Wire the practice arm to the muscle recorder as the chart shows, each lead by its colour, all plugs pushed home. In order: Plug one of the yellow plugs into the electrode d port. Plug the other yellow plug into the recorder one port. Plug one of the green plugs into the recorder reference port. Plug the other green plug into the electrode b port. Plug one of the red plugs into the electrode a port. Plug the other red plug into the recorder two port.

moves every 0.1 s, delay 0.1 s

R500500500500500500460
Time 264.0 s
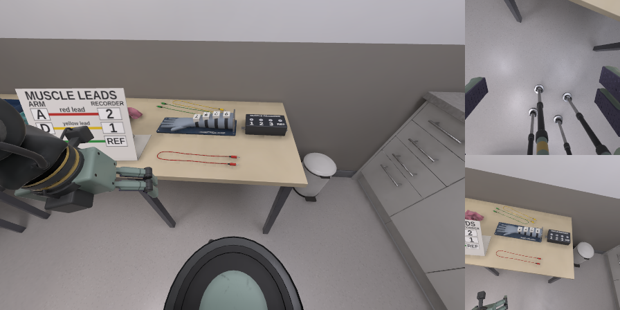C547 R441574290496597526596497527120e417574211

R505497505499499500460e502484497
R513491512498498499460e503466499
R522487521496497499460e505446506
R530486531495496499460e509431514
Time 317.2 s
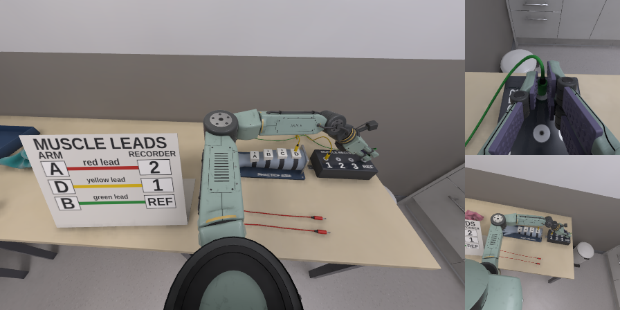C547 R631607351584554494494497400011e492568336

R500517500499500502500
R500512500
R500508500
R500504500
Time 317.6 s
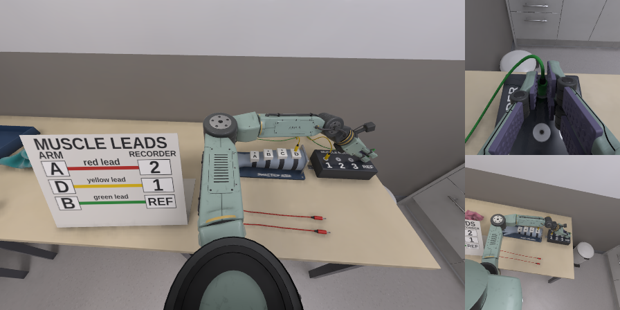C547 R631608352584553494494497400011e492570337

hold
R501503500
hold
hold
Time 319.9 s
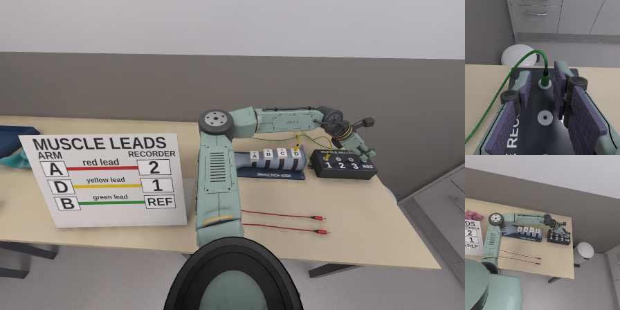C547 R625604353581558493494497400027e489567336

R462475526503501509500e484479494
R463477528503502510500
R464480530502502511500
R463482532502502511500
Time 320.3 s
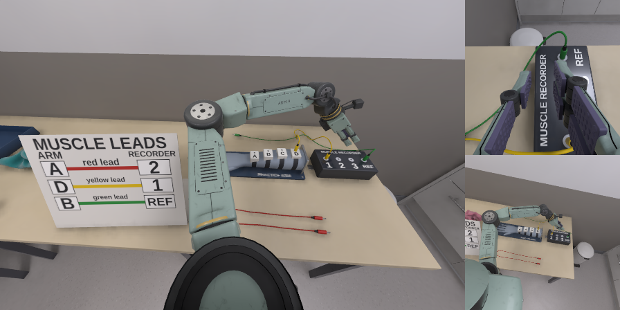C547 R610594364572569495492501400027e482559334

R462484533502502511500
R461485533503502512500e504483497
R462489531503502512500e504483496
R461490531502502512500e507485497
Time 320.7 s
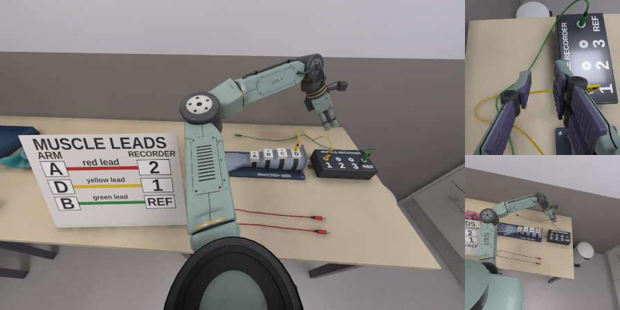C547 R593587378560580496489503401027e482553332

R459493531502502512500e508488498
R460494529502502511500e508490498
R467496523502502509500
R476498516501501507500
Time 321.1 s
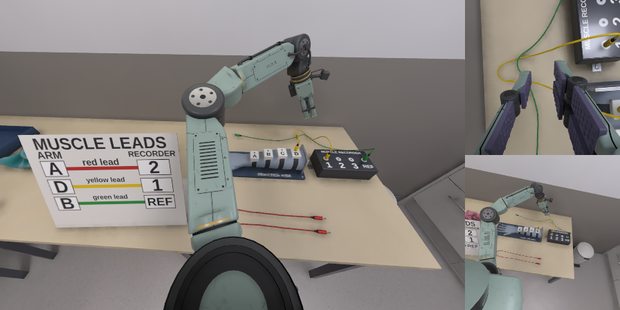C547 R577584391547588496486504401027e484548331

R487501508
R496501502501500502500
hold
hold
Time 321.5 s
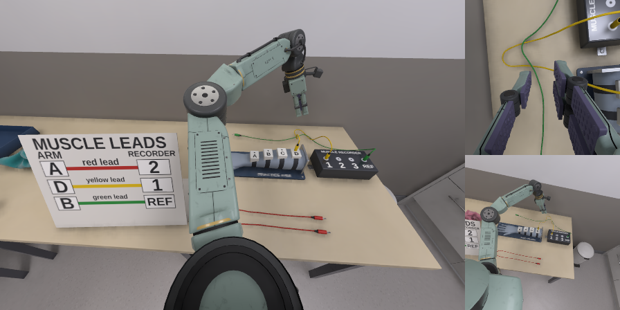C547 R572584393542591497485504401027e485547331

R501500500 B499499500
B494493500
B487484500
B480476500
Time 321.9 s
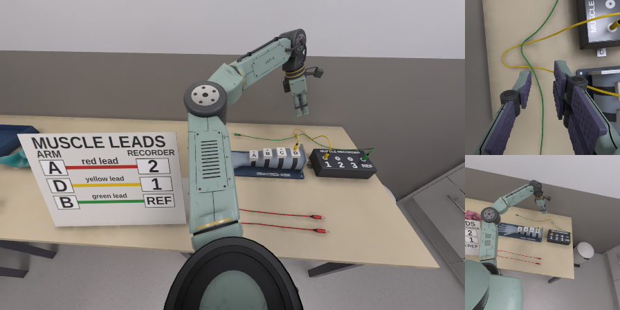C547 R572584393542591497485504401027e485547331

B478473500
B481477500
B489487500
hold
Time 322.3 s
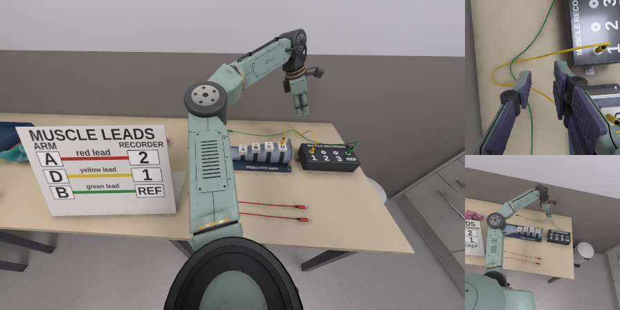C547 R572584394542591497485504401027e484547332

hold
hold
hold
hold
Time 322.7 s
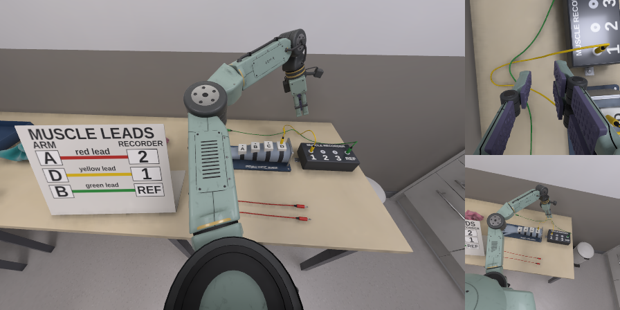C547 R572584394542591497485504401027e485547331

hold
R488504504500500502500
R475507507501501504500
R460510512501501506500
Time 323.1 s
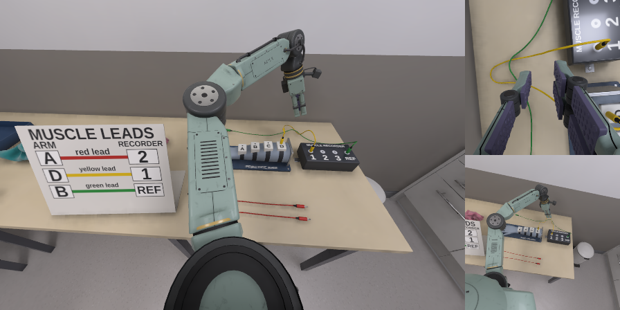C547 R569585395540591497485504401027e485547331

R451513514501501508500e486499497
R448514515500501509500e487499496
R446513515500501509500e488500497
R447512516501501509500e490501498
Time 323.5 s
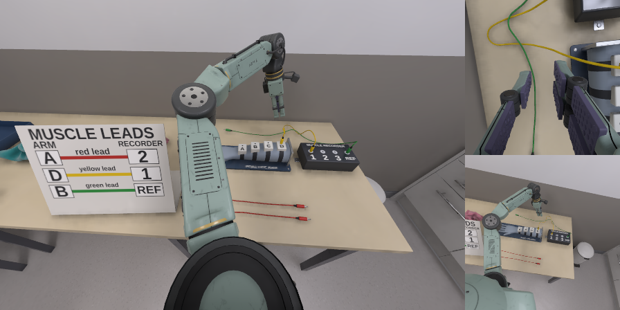C547 R548590400530595498482503402027e479547330

R447512516501501510500e492501498
R447512515500501510500e494501498
R448512514500502510500
R447513514501502510500
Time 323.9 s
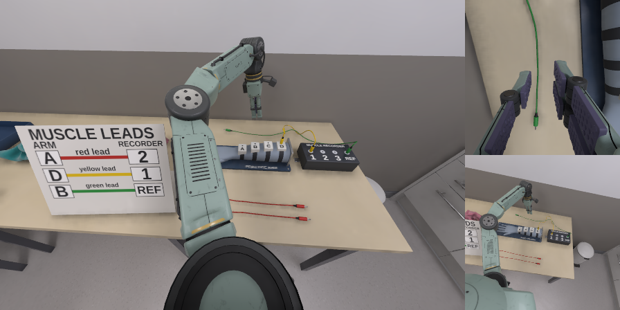C547 R526595407517599498481501402027e475548329

R447513514501502510500
R448515514501501510500e497504501
R449516514501501510500e499504502
R458515512501501509500e498505500
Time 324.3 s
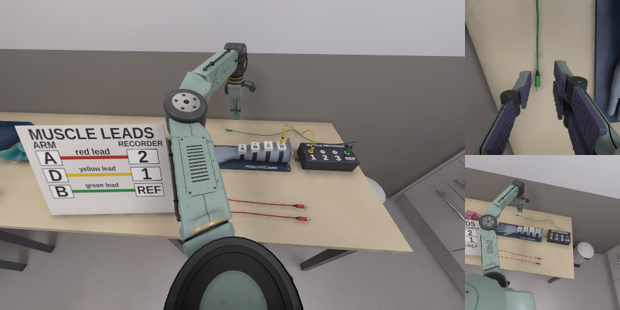C547 R503601413503600499478500402027e473550329

R468514509502501507500e496506501
R478512506502501505500e495504499
R485509504
R494504502501500501500
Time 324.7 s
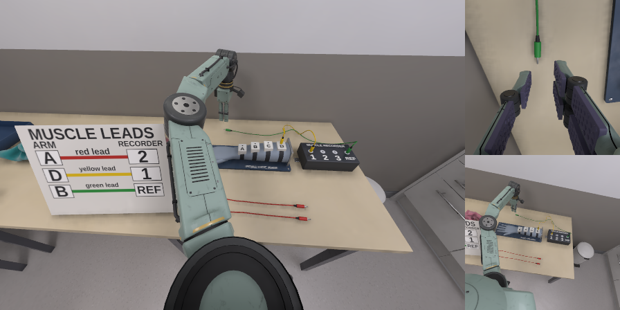C547 R490607417494600501477499403027e471552329

hold
R500500500
hold
R501501500500500500494
R508504500500501500500
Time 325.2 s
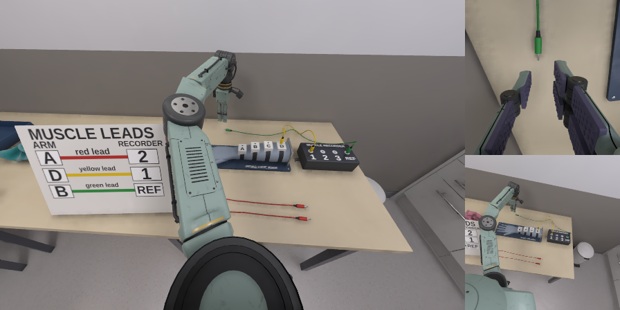C547 R489607417493600502477500403027e471553329

R515509500
R521519500500501501500
R522528500500501501500
R516531500
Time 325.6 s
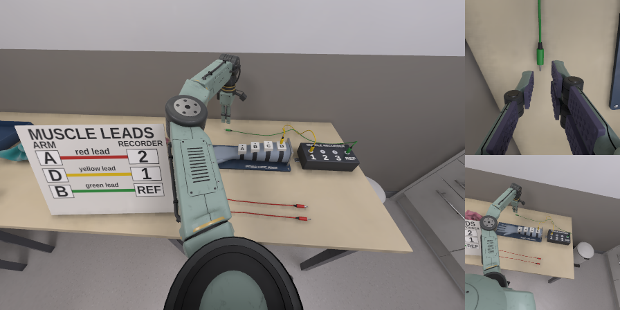C547 R495611417493600502476500403021e472555330

R506529500e498511501
R501522501e498507500
R499516500
R500510500
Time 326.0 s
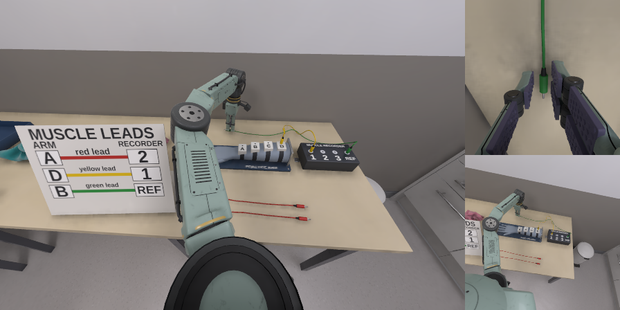C547 R499623417493600502475500403021e473560331

R499505500
hold
R500500500500500500479
hold
